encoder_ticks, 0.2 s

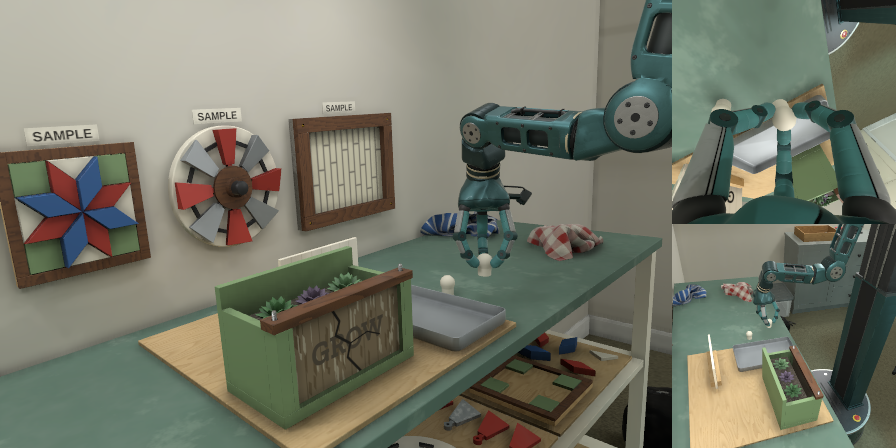R joints 10 5 91 -18 -81 -131, 407 -61 91, -14 25 -96, -49 82 28, 23, tips 0 -21 152, 17 10 152, -17 10 152. Torso joints 840. Base. Camera -13 751 361, 68 -70 -21, -72 -69 -7
2166,2109,3085,1849,1128,562,23,0,-21,152,17,10,152,-17,10,152,840,0,0,2048

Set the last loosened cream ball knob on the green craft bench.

2182,2122,2960,1820,1219,655,8,0,-13,149,3,6,145,-6,8,148,840,0,0,2048
